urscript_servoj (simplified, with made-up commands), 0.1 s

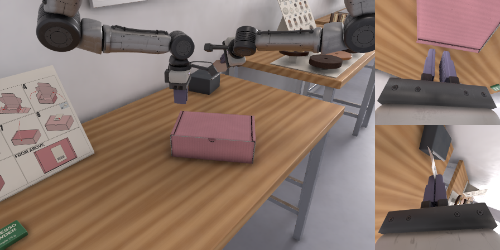R joints -9 29 -45 112 -36 -54 -21, 366 -156 1012, 82 1 -58, 58 -1 82, 0. L joints 28 28 -95 109 26 -81 -27, 213 66 951, 0 0 -100, -89 45 0, 12. Torso joints 653. Base. Camera -633 305 1351, 83 -25 -49, -30 -95 -1
right: servoj([-0.1523, 0.5082, -0.7890, 1.9492, -0.6305, -0.9372, -0.3633])
right: rq_move(254)
left: servoj([0.4870, 0.4865, -1.6533, 1.9106, 0.4504, -1.4099, -0.4687])
left: rq_move(221)
set_torso([0.653])
set_base([0.000, 0.000, 0.0000])

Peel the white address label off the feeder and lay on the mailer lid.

right: servoj([-0.2523, 0.3981, -0.7797, 1.9884, -0.7746, -1.0920, -0.3198])
right: rq_move(255)
left: servoj([0.4865, 0.4872, -1.6537, 1.9115, 0.4488, -1.4097, -0.4679])
set_base([0.000, 0.000, 0.0002])
